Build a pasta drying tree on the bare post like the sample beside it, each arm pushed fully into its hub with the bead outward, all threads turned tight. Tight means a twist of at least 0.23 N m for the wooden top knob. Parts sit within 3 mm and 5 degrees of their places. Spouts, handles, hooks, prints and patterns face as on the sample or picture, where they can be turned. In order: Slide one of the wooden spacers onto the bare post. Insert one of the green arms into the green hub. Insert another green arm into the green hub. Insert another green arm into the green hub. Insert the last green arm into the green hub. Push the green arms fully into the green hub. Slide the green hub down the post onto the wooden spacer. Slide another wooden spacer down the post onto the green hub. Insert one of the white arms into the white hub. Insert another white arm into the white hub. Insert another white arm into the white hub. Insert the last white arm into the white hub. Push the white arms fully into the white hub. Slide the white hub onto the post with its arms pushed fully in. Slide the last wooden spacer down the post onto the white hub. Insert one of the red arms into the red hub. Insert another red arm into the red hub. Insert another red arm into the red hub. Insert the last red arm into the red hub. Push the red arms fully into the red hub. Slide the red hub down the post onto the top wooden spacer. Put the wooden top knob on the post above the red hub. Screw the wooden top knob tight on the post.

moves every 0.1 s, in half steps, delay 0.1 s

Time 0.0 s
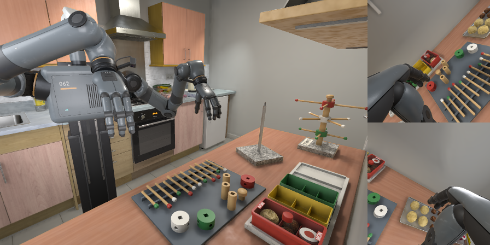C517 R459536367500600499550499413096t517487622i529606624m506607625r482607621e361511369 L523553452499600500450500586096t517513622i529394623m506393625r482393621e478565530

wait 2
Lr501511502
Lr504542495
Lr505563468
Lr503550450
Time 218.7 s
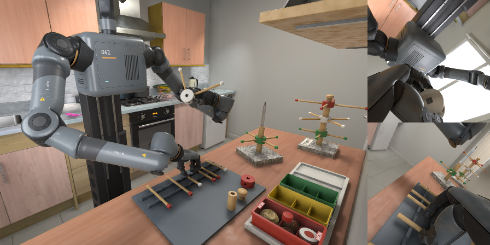C517 R506605419514598513574481564022t517528623i525566625m506566625r487540566e400544378 L505533442454482413584523451045t518487624i526425625m506426624r486457556e498543541

L510510505488480472500
L509508504486480473500t503458488
L507508502486482473500
L504506501486482473500
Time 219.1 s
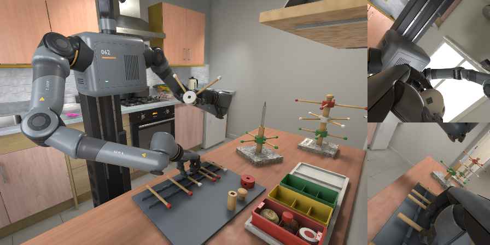C517 R506605419514598512574481564022t517528623i525566625m506566625r487540566e400544378 L507535443463481409593500463045t518487624i526425625m506426624r486457556e496542545

L504504501486482475500
L501502502491488482500
L500502500495492489500
L500500500498496494500
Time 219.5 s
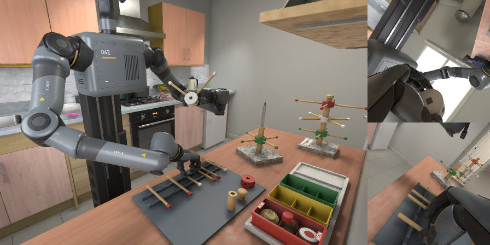C517 R506605419514598513574481564022t517528623i525566625m506566625r487540566e400544378 L508536443471479407595480475045t517487623i526425625m506425624r486457556e492542549

hold
hold
Rt500502500i500498500m500497500
R500502500t500504500i500496500m500496500
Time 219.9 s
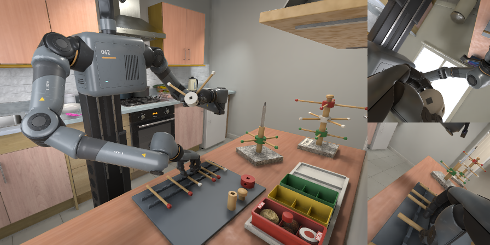C517 R506605419514598513574481564022t517528623i525566625m506566625r487540566e400544378 L508536443472479406595478477045t517487623i526425625m506425624r486457556e491542549

R499506498
R499508498t501508498i500496499m500495498
R500508500t500500501i500499500m500499500
R500508500t500504499i500498499m500497499
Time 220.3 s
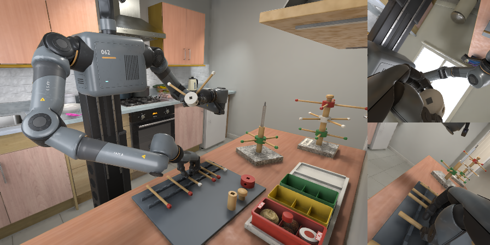C517 R506606419514598513574481564010t517534622i525561624m506560624r487540566e400544378 L508536443472479406595478477045t517487623i526425625m506425624r486457556e491542549

R498510501t501512496i499493498m500494497r500501498
R498510501t500499500i500501500m500501500r500500501
R500508500r500500501
R500508500i500504502
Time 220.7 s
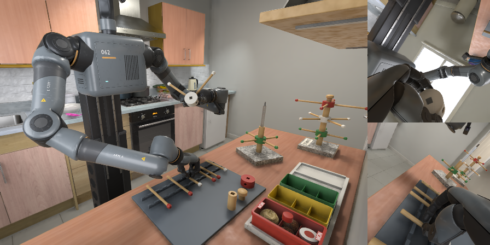C517 R506608419514598513574481564005t518538622i525559623m506559623r487540566e400545379 L508536443472479406595478476045t517487623i526425625m506425624r486457556e491542549

R500508500t499496501m500502501
R500506500
R500504500
R500506500
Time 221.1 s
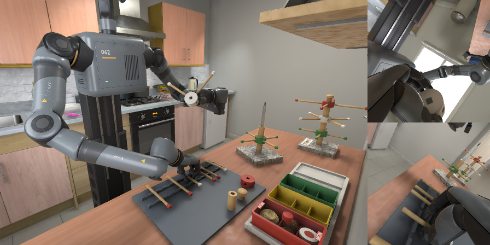C517 R506610419514598513574481564013t517532623i525561625m506562625r487540567e400545380 L508536443472479406595478476045t517487623i526425625m506425624r486457556e491542549

R500506500
R500504500
R500506500
R500508500
R500500500
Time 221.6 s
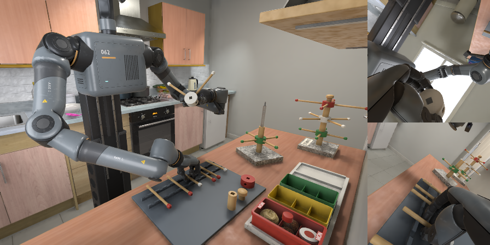C517 R506611419514598513574481564013t517532623i525561625m506562625r487540567e400546380 L508536443472479406595478476045t517487623i526425625m506425624r486457556e491542549

Rt501500501
hold
hold
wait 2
R498500501
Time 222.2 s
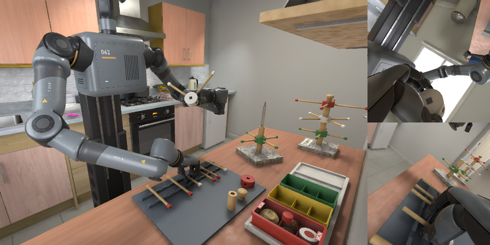C517 R506610419514598513574481564013t517532624i525561625m506562625r487540567e400545380 L508536443472479406595478476045t517487623i526425625m506425624r486457556e491542549

R498498501t500499500
hold
Lt503458488i499523494m500522493
hold
hold
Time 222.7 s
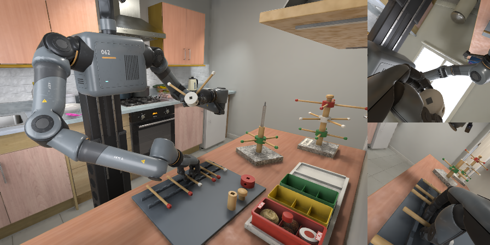C517 R506610419514598513574481564014t517531624i525561625m506562625r487540567e400545380 L508536443472479406595478476045t517487623i526425625m506425625r486457556e491542549

R500498500
hold
R500498500
hold
hold
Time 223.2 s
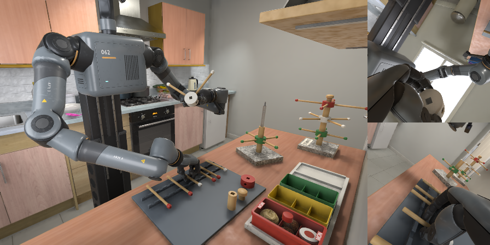C517 R506610419514598513574481564014t517531624i525561625m506562625r487540567e400545380 L508536443472479406595478476045t516487623i526425625m506425625r486457556e491542549

hold
Rt500507500i499494500m500495500
hold
Rt500507500i499493500m500495500
Rt500508497i500494498m500497498
Rt503523490i499487494m500490494r500500498
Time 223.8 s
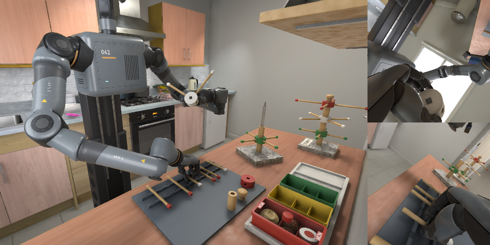C517 R506610419514598513574481564006t517535625i524557626m506558625r487540567e400545380 L508536443472479406595478476045t516487623i526425625m506425625r486457556e491542549

Rt505536481i498481491m500484491r500500497
Rt506539478i498479489m500482490r500500497
Rt506538479i498478490r500500497
Rr500500497 Lt506458488m500523491
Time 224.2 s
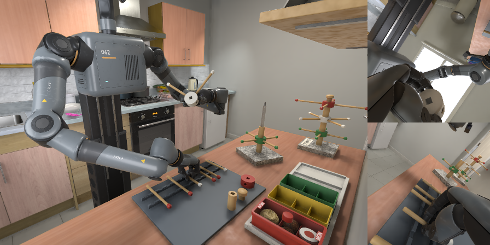C517 R506610419514598513574481564003t516538623i524557625m506557624r487540564e400545380 L508536443472479406595478476045t516487623i526425625m506425625r486457556e491542549

Rr500500497
Ri498478489r500500497
R500496500
R500488500t507537479r500501497
